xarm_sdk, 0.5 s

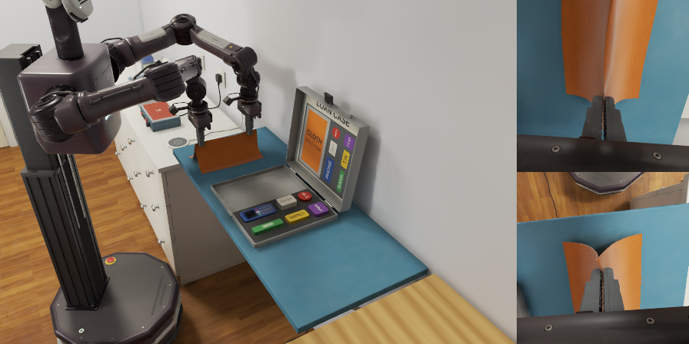R 389 143 911, 0 0 -100, -46 89 0, 2. L 561 232 912, 0 0 -100, -46 89 0, 2. Base. Camera 624 -1237 1700, -2 83 -55, 100 2 0
right.set_servo_cartesian([389.0, 142.8, 911.4, 179.9, 0.1, -152.6])
right.set_gripper_position(18)
left.set_servo_cartesian([561.4, 232.4, 911.5, -179.8, 0.2, -152.7])
left.set_gripper_position(19)
base.move(0.0, 0.0, 0.0)

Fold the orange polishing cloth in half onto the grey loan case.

right.set_servo_cartesian([389.0, 142.7, 954.0, 180.0, -0.1, -152.6])
right.set_gripper_position(35)
left.set_servo_cartesian([561.6, 232.7, 954.5, -180.0, 0.0, -152.7])
left.set_gripper_position(40)
base.move(0.1, 0.0, 0.0)
